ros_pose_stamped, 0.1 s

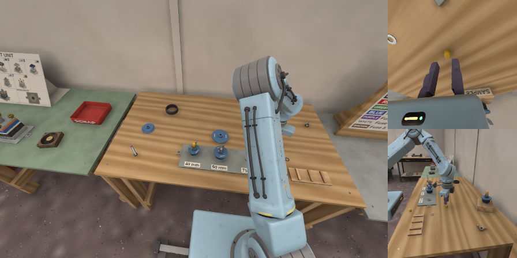R 541 -107 51, -1 1 -100, 42 91 1, 26. Base. Camera 17 194 653, 65 8 -76, 12 -99 0
pose: {position: {x: 0.5410, y: -0.1071, z: 0.0507}, orientation: {x: -0.213, y: -0.977, z: -0.005, w: 0.004}}
gripper: {position: 0.0262}
base: {forward: 0.0000, left: 0.0000, turn_left: 0.000}

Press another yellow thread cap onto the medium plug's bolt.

pose: {position: {x: 0.5410, y: -0.1071, z: 0.0427}, orientation: {x: -0.214, y: -0.977, z: -0.005, w: 0.004}}
base: {forward: 0.0000, left: -0.0002, turn_left: 0.000}
